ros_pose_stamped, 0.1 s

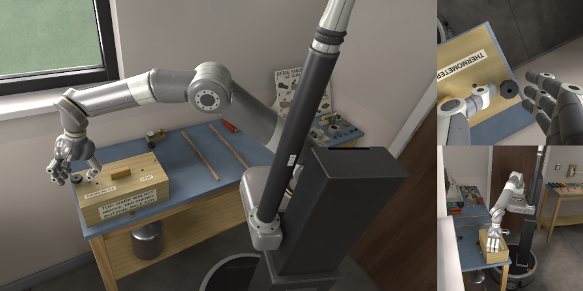R 203 735 143, -1 19 -98, 8 98 19, 50, tips 0 -37 176, 30 35 178, 0 36 178, -30 35 178. Base. Camera -500 416 866, 75 -17 -63, -13 -99 11
pose: {position: {x: 0.2034, y: 0.7346, z: 0.1430}, orientation: {x: -0.041, y: -0.995, z: -0.095, w: 0.009}}
gripper: {position: 0.0499}
thumb: {thumb_x: 0.0000, thumb_y: -0.0374, thumb_z: 0.1762}
index: {index_x: 0.0303, index_y: 0.0352, index_z: 0.1777}
middle: {middle_x: 0.0000, middle_y: 0.0358, middle_z: 0.1782}
ring: {ring_x: -0.0303, ring_y: 0.0351, ring_z: 0.1780}
base: {forward: 0.0000, left: 0.0000, turn_left: 0.000}

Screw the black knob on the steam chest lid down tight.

pose: {position: {x: 0.2021, y: 0.7357, z: 0.1462}, orientation: {x: -0.044, y: -0.990, z: -0.138, w: -0.004}}
gripper: {position: 0.0504}
thumb: {thumb_x: 0.0000, thumb_y: -0.0383, thumb_z: 0.1761}
index: {index_x: 0.0303, index_y: 0.0353, index_z: 0.1776}
middle: {middle_x: 0.0000, middle_y: 0.0366, middle_z: 0.1781}
ring: {ring_x: -0.0303, ring_y: 0.0350, ring_z: 0.1780}
